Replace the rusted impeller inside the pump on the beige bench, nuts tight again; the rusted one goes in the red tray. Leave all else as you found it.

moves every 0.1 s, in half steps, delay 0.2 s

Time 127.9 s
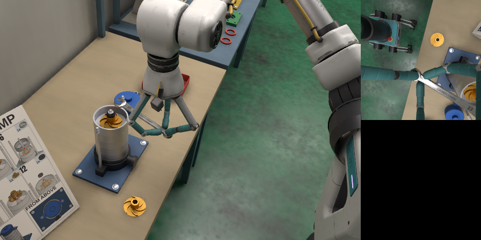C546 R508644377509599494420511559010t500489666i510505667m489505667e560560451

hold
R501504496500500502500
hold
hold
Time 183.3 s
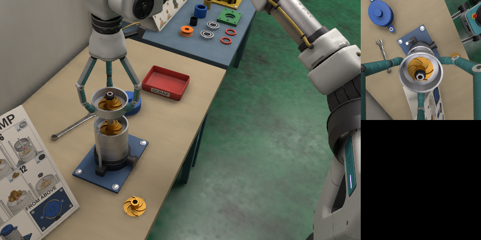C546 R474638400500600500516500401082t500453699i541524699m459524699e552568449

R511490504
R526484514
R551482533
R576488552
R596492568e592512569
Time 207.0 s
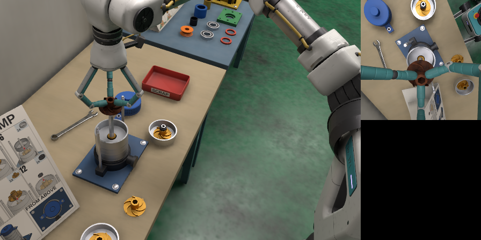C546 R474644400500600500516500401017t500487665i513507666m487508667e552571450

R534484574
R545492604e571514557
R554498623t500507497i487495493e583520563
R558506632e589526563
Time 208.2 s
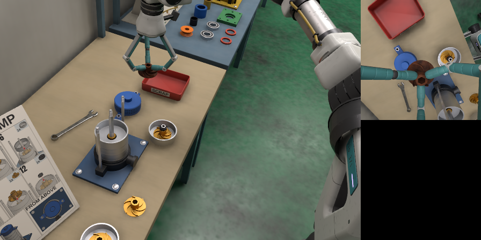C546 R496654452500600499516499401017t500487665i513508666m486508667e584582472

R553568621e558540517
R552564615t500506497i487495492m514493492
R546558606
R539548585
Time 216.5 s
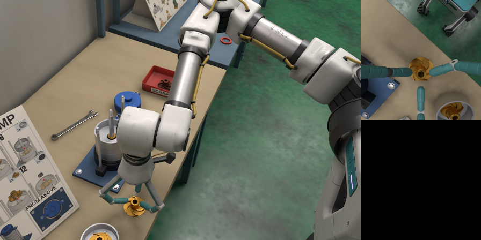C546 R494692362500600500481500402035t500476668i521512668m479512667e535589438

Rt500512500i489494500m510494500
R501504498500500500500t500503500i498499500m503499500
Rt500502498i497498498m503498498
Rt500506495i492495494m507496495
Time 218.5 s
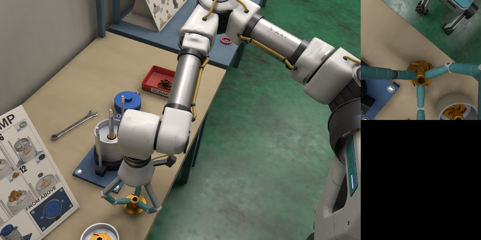C546 R494692362500600500479500402017t500486666i513507666m486508666e535589438

R492384516500492500500e528438512
R488366526502488500500e535430518
R486354528500486500500e539430516
R485350530500486500500
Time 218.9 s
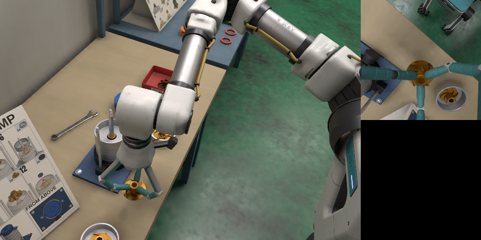C546 R493677364500600500482500402017t500487665i513507666m486508666e538581440

R485350530500486498500
R479368540501486498500
R470398556501482498500
R458434582502478500500e528492524
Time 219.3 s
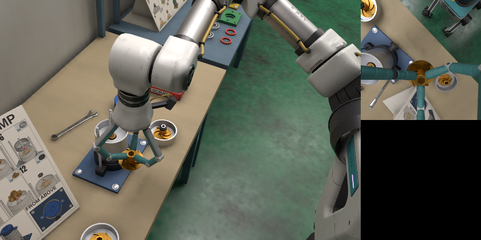C546 R490653370500600499490499401017t500487665i513507666m486508666e545570443

R447466607500474500500
R442484619500472500500
R443494614500472500500
R452502594502478501500t500506497i488495493m513493492
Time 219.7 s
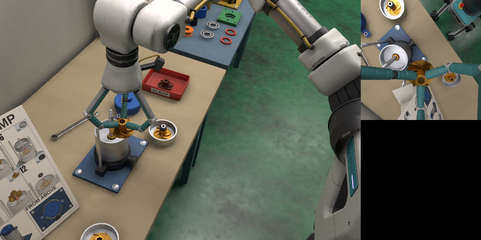C546 R483642384500600499502499400017t500487665i513507666m486508666e549567446

R468510563502484501500
R482514535
hold
R497502505502498501500
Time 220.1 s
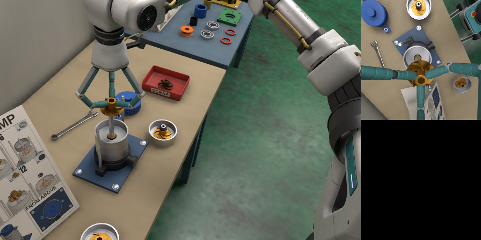C546 R475643399500600499514499401017t500487665i513507666m486508666e551572450

hold
hold
hold
R503504497500504500500
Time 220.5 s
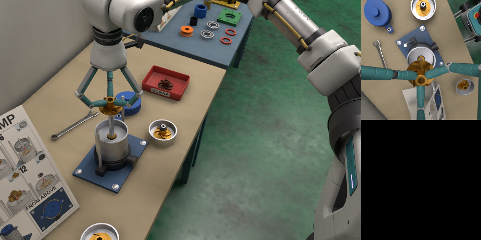C546 R474644400500600500516500401017t500487665i513507666m486508666e551573451

R503510497500508500500e503504503
R503518497500508500500e501508504
R501522498e499508502
R501524498
R501524498t500506498i487495493
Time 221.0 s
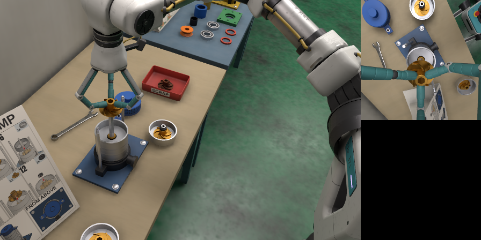C546 R475646400500600500513500401017t500487665i513507666m486508666e551574451

R501526498
R501530498
R503538497
R503548497
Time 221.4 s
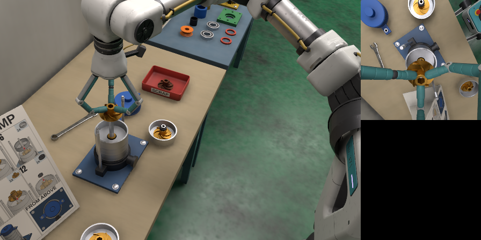C546 R475651400500600500512500401017t500486666i513507666m486508666e551576451

R501556498
R502562500e495528505
R502560500e497524505
R503556497
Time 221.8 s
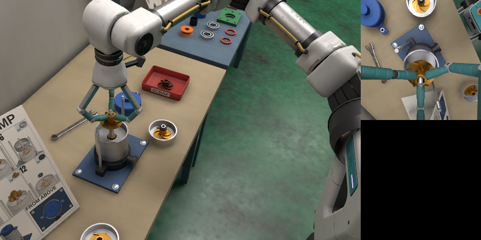C546 R475658400500600500512500401017t500486666i512507666m486508666e550579452

R501546498
R501534498
R501520498
hold
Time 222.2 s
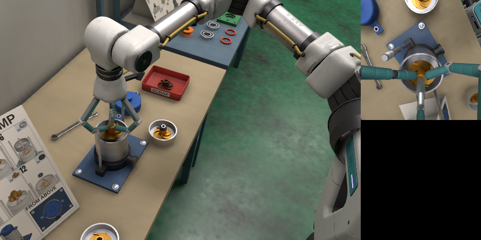C546 R475668400500600500512500401017t500486666i512507666m486508666e549583452

hold
hold
R502498500t500505498i491496495m511495494
Rt500502499i497499498m504498498
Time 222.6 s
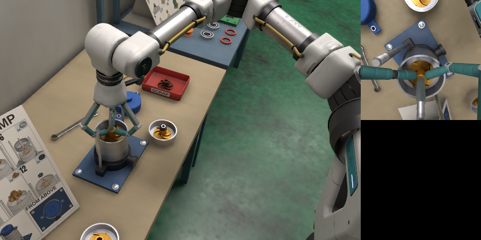C546 R475671400500600500512500401017t500486666i512507666m486508666e549584453

Rt500499500i500500501m500500501
Ri501501500m499500500
Rt500498500i501501500m498501500
Rt500497500i502501500
Rt500494500i505503500m495503500
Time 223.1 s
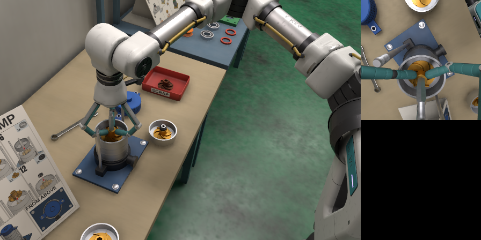C546 R475671400500600500512500401021t500485667i514508667m484509667e549584453

Rt500493500i506503500m495503500
hold
Rt500497501m499501501
Ri501500501
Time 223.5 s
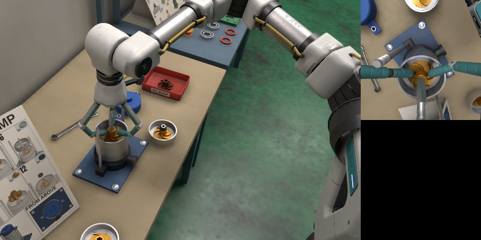C546 R475671400500600500512500401033t500478667i519511667m479511667e549584453

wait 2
R501474496
R501450496t500498500i502502500m498501500
R501422498t500492505i507504505m493504505
R501406498t500487520i512507520m489507520e509460496
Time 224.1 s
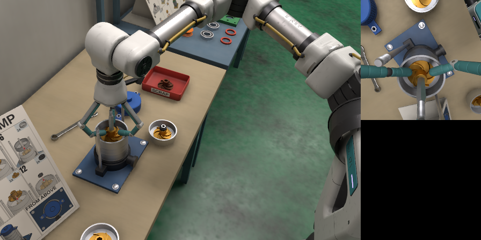C546 R475669400500600500512500401035t500476668i521512668m479512668e549584453

R501390498t500480529i514508530m486508530
R501382496t500487523i513507524m487508524
R502398481t500491510i511506511m489506511
R503424462t500486503i513508503m487508503e495462479
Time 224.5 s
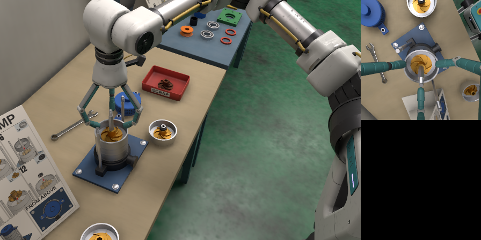C546 R475654400500600500512500401072t500457693i537521693m464521693e551578452

R504452429e478472466
R504474396500498500500e462476451
R504486370m498501500e448480436
R504494353500498500500e444484429
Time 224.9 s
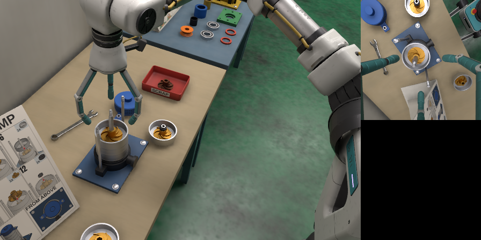C546 R475642393500600500512500401104t500441699i550529700m450529700e550571449

R505506349500498500500e443488423
R506524353e440502422
R506556367500496500500e441516426
R505586382e444536435
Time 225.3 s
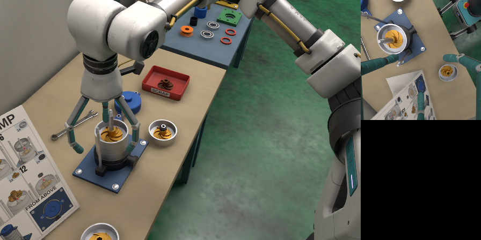C546 R476643367500600501513501401106t500441699i551530700m449530700e539567433

R504608394e447548441
R505618398498498500500e449554440
R504616404
R504606411498498500500
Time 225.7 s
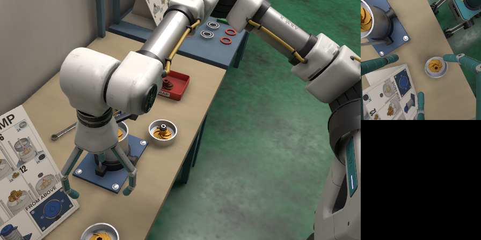C546 R476656351500600501515501401106t500441699i551530700m449530700e532571425

R506586429
R504564448
R503536469
R502516483
